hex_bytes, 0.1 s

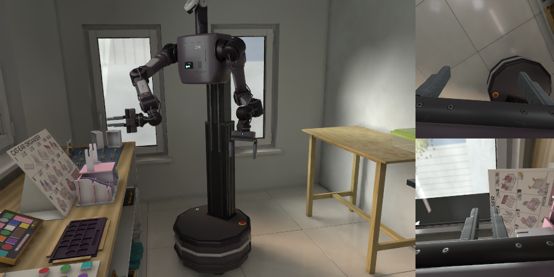R -465 229 1397, -97 0 -25, 0 100 0, 18. L 159 420 1437, -7 99 -15, -90 0 44, 110. Base. Camera 1251, -1 22 97, 100 3 0

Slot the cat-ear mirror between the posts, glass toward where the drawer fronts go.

800800800800800800D66800800800800800800000785687820
